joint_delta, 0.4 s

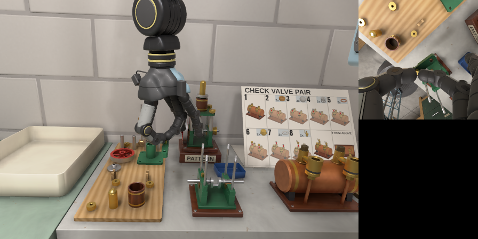R joints -58 47 0 113 -16 19 98, 398 494 172, 9 -3 -100, 90 -42 9, 1, tips 0 -15 159, 30 95 177, 0 10 160, -30 95 176. Torso joints 776. Base. Camera -63 310 376, 91 29 -29, 32 -95 4

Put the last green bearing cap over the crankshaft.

R580450495590477459422499t500510493i500500500m500485490r500500500 B500500500
